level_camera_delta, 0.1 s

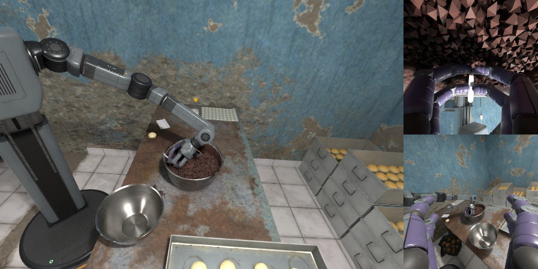R -438 242 235, 70 7 71, 68 22 -70, 151, tips 22 -87 176, 22 87 176, -22 87 176, -22 -87 176. L -114 731 767, -69 72 -2, 3 0 -100, 1, tips 22 11 155, 22 -9 156, -22 -11 156, -22 13 155. Camera 827, 5 57 82, 100 -8 0

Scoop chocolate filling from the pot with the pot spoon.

R500500500 L499501500500500500499t500498499i500504497m500504498r500496498
